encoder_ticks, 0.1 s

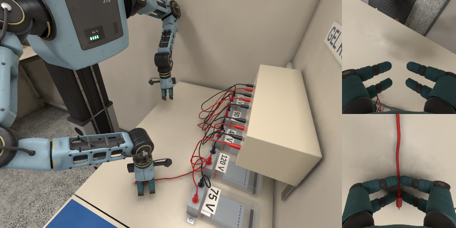R joints 28 45 -70 99 43 -71 110, 361 -193 -8, 0 0 -100, 56 -83 0, 0, tips 19 -8 109, 19 9 109, -19 13 108, -19 -13 108. L joints 29 77 -91 136 24 -61 15, 224 248 56, 13 -1 -99, -44 90 -7, 24, tips 19 20 109, 19 -20 109, -19 -20 109, -19 21 109. Torso joints 884. Base. Camera 591 -441 580, -36 69 -63, 89 45 -2
2368,2558,1252,3174,2543,1237,3303,0,19,-8,109,19,9,109,-19,13,108,-19,-13,108,2378,2926,1011,3601,2318,1359,2216,24,19,20,109,19,-20,109,-19,-20,109,-19,21,109,884,0,0,2048

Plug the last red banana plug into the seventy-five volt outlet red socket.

2367,2554,1251,3165,2543,1240,3299,0,19,-5,107,19,4,106,-19,8,105,-19,-8,105,2379,2925,1012,3601,2320,1357,2215,24,19,21,109,19,-20,110,-19,-21,109,-19,21,110,883,0,0,2048
